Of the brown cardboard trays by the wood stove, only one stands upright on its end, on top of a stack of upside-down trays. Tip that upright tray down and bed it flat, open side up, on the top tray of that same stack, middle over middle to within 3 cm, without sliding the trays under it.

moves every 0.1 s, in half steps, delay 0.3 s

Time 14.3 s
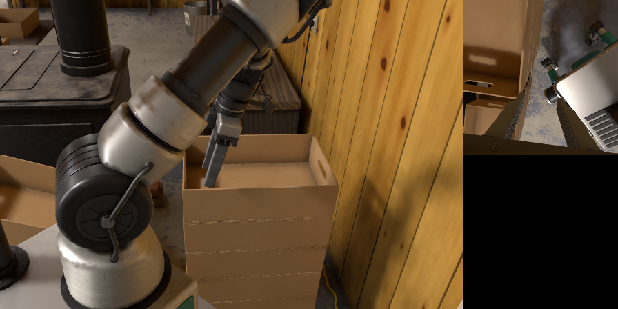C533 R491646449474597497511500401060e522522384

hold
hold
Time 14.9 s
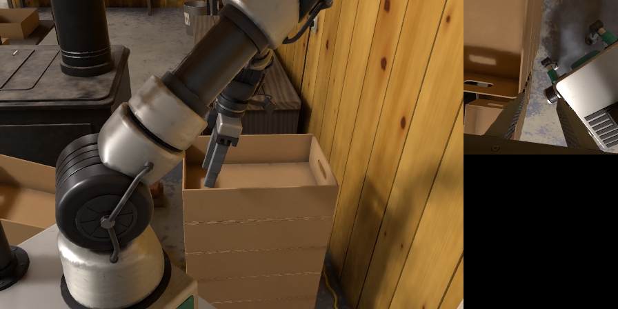C533 R491646449474596497511500401060e522522384

hold
hold
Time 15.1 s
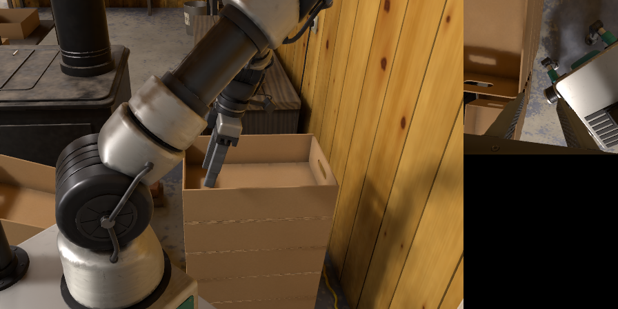C533 R491646449474596497511500401060e522522384

hold
hold
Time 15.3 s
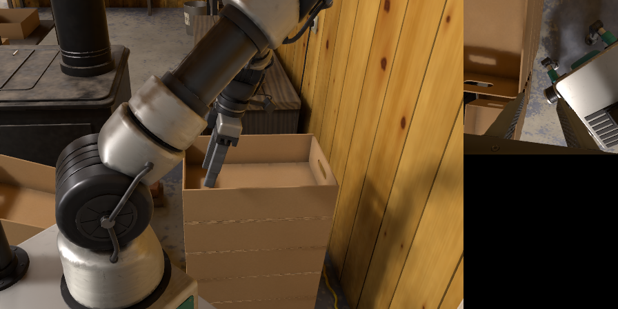C533 R491646449474596497511500401060e522522384

hold
hold
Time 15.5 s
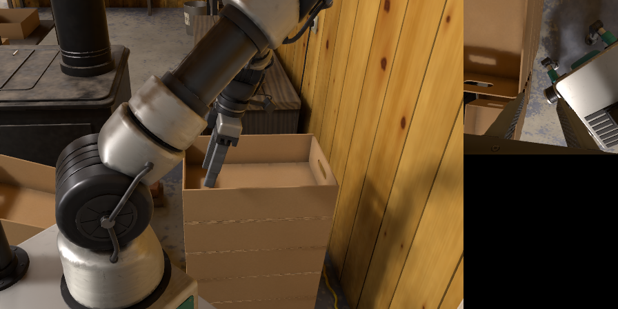C533 R491646449474596497511500401060e522522384

hold
hold
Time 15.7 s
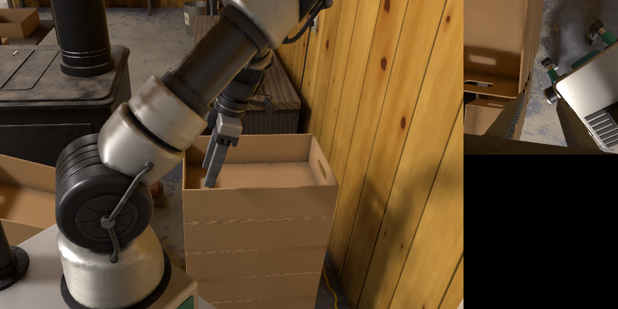C533 R491646449474596497511500401060e522522384

done
